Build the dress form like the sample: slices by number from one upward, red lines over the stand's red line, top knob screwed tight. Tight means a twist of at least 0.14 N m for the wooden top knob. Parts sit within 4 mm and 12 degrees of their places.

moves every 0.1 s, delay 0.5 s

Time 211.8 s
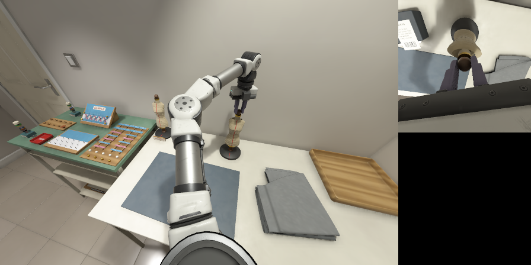C541 R552595393500600500600500503024e493556328 E509540

R500502500500553500500
R500502500500553500500
R500502500500552500500
R500502500500552500500
R500502500500553500500
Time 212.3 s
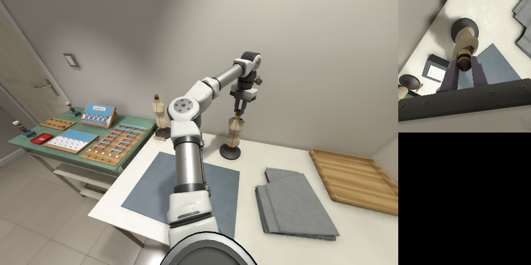C541 R552595393500600500560500420024e493558328 E509540

R500502500500553500500
R500502500500552500500
R500502500500552500500
R500502500500553500500
R500502500500553500500e500498500
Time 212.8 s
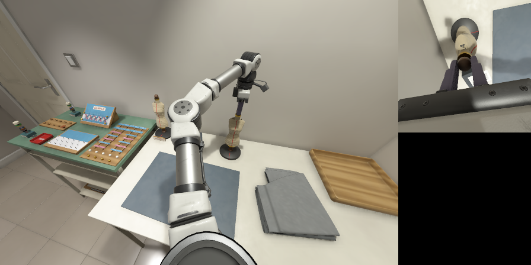C541 R552595393500600500468500405024e493560329 E509540

R500502500500551500500
R500502500500543500500
R500502500500534500500
R500502500500520500500
hold
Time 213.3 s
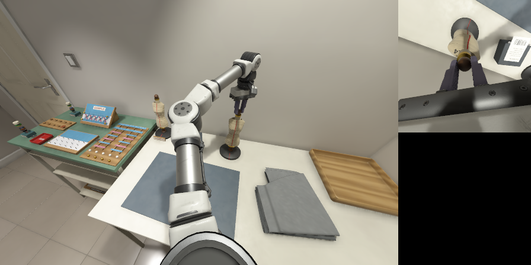C541 R552595392500600500404500473024e493561329 E509540

hold
R500502500500500500510
R500502500500500500508
hold
hold
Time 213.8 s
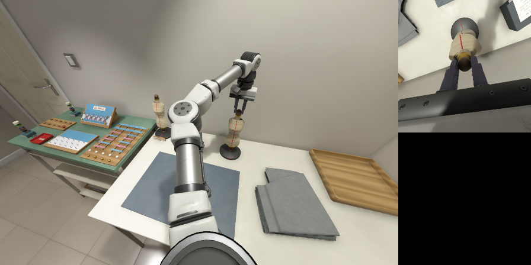C541 R552595392500600500409500541024e493561329 E509540

hold
hold
R500500500500498500500
R500500500500488500500
R500500500500475500500
R500499500500461500500
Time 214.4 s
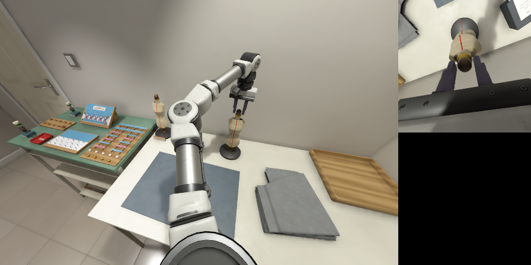C541 R552595392500600499409501541032e493561329 E509540

R500499500500453500500
R500499500500449500500
R500499500500448500500
R500499500500448500500
R500499500500449500500
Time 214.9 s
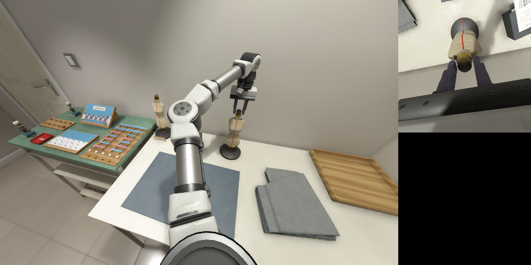C541 R552595392500600500401500516032e493561329 E509540

R500500500500449500500
R500500500500448500500
R500500500500448500500
R500500500500448500500
R500500500500449500500
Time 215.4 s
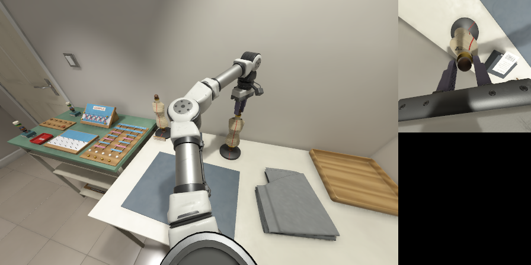C541 R552595392500600500430500429032e493559328 E509540

R500500500500449500500
R500500500500448500500
R500500500500448500500
R500500500500448500500
R500500500500448500500
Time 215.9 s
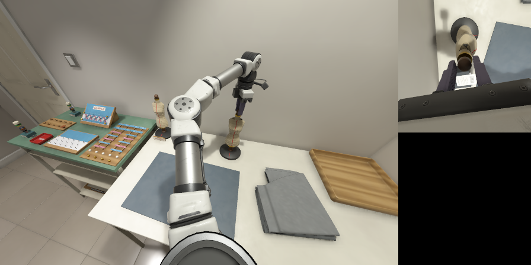C541 R552595392500600500519500402032e493557328 E509540

R500500500500449500500
R500500500501449500500
R500500500501448500500
R500500500500448500500
R500500500500449500500e502491497
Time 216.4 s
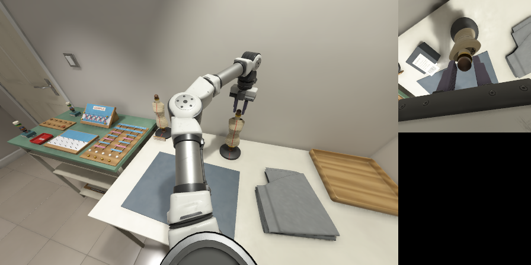C541 R552595392500600499592500460032e493555327 E509540

R500500500500449500500
R500500500500448500500
R500500500500448500500
R500500500500448500500
R500500500500450500500
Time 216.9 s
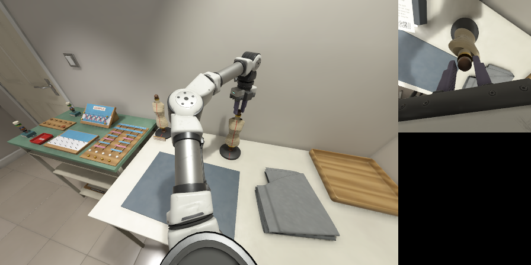C541 R552595393500600500585500553032e493552326 E509540

R500500500500457500500
R500500500500467500500
R500500500500482500500
R500500500500494500500
hold
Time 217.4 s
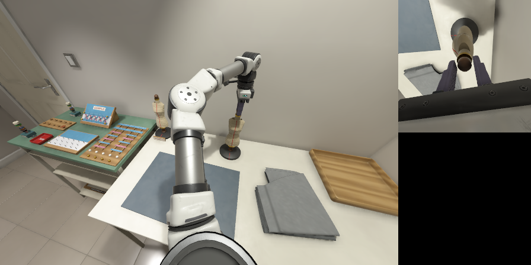C541 R552595392500600500505500600032e494548324 E509540

hold
R500500500500500500468
hold
hold
hold
